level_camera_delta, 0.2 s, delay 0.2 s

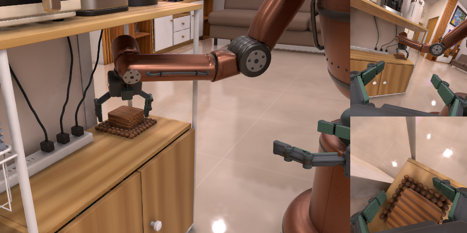R -171 448 1115, -13 90 43, 96 0 29, 138. L 248 313 676, -61 7 79, 79 -3 62, 138. Camera 461, 0 37 93, 100 0 0

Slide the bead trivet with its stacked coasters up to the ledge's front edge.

R515502477498500500500 L500500500
